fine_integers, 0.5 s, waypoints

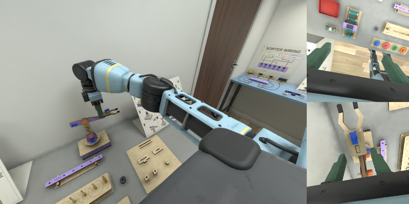R 628 -89 223, 0 4 -100, -100 2 0, 52. L 373 400 418, 0 0 -100, 0 -100 0, 110. Base. Head -37 35. Camera 116 -53 579, 66 -49 -57, -60 -80 0
62784,-8888,22275,-21799,22209,383,5175,37324,40026,41808,31413,-11,43,11000,0,0,0,-6406,6090

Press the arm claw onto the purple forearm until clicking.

61362,-9294,28406,-20848,21390,-1622,5575,37324,40034,41768,31422,4,13,11000,6,32,0,-6375,6082
